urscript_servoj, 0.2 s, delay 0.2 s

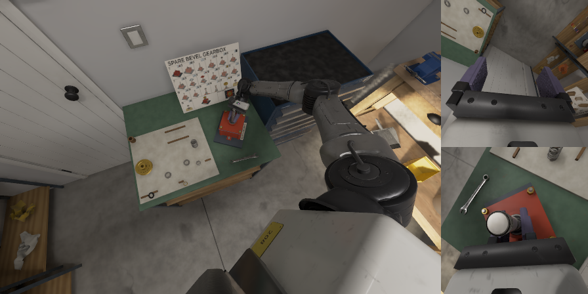R joints 45 58 -69 69 -56 77 -113, 464 -396 949, -19 71 -68, 97 26 0, 23. L joints -23 135 28 92 130 -87 21, 487 395 1433, 0 0 -100, 0 100 0, 94. Torso joints 584. Base. Head -45 68. Camera 200 -40 1628, 26 -26 -93, -71 -71 0
servoj([0.7827, 1.0169, -1.2081, 1.1988, -0.9773, 1.3415, -1.9676]) # right
rq_move(193) # right
servoj([-0.4035, 2.3550, 0.4942, 1.6011, 2.2768, -1.5140, 0.3653]) # left
rq_move(0) # left
set_torso([0.584])
set_base([0.000, 0.000, 0.0000])
set_head([-0.7842, 1.1874])

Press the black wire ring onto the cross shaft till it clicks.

servoj([0.7678, 0.9965, -1.2090, 1.1665, -0.9798, 1.3356, -1.9916]) # right
rq_move(220) # right
servoj([-0.4018, 2.3541, 0.4934, 1.6011, 2.2764, -1.5162, 0.3645]) # left
set_base([0.000, 0.000, 0.0003])
